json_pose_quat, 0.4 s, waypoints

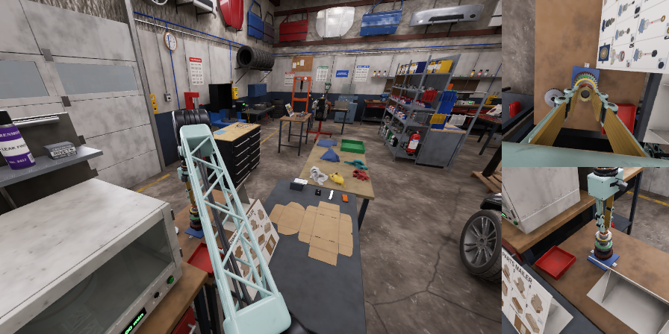R 766 -678 253, -1 -1 -100, -100 4 1, 35. Camera 16 125 989, 36 -83 -43, -92 -40 0
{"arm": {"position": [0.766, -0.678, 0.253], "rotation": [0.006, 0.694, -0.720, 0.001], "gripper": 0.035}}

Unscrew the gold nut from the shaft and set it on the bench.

{"arm": {"position": [0.769, -0.675, 0.253], "rotation": [0.001, 0.880, -0.476, 0.003], "gripper": 0.051}}
